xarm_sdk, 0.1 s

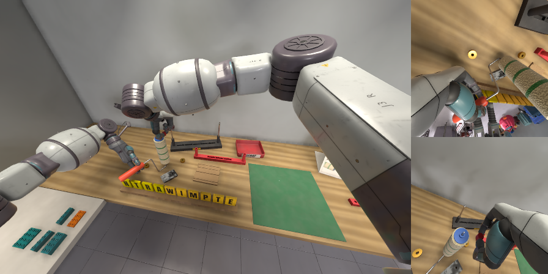R 742 112 1053, 2 2 -100, 85 -52 1, 4, tips 24 39 133, 27 73 136, 9 55 81. L 682 258 926, -75 -66 -6, -5 -3 100, 21, tips 21 -37 153, 29 -77 154, 7 -78 154. Base. Camera 204 -10 1450, 78 -10 -62, -13 -99 0
right.set_servo_cartesian([742.4, 111.7, 1053.4, 179.6, -1.4, 58.5])
right.set_gripper_position(29)
right.move_thumb(24.3, 39.3, 133.1)
right.move_index(27.2, 72.9, 135.8)
right.move_middle(8.7, 54.7, 81.4)
left.set_servo_cartesian([682.5, 258.3, 925.9, 93.5, -0.5, -48.7])
left.set_gripper_position(147)
left.move_thumb(21.4, -36.5, 153.1)
left.move_index(29.3, -77.2, 154.4)
left.move_middle(6.7, -78.0, 154.5)
base.move(0.0, 0.0, 0.0)

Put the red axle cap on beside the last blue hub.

right.set_servo_cartesian([748.7, 136.2, 1059.4, 179.5, -1.7, 58.6])
right.set_gripper_position(0)
right.move_thumb(24.8, 42.7, 132.0)
right.move_index(27.8, 69.2, 134.3)
right.move_middle(8.7, 54.7, 81.2)
left.set_servo_cartesian([682.3, 258.1, 926.4, 93.5, -0.4, -48.7])
left.set_gripper_position(40)
left.move_thumb(26.2, -69.3, 141.2)
left.move_index(29.0, -56.8, 147.1)
left.move_middle(6.3, -67.3, 150.0)
base.move(-0.1, -0.1, 0.0)
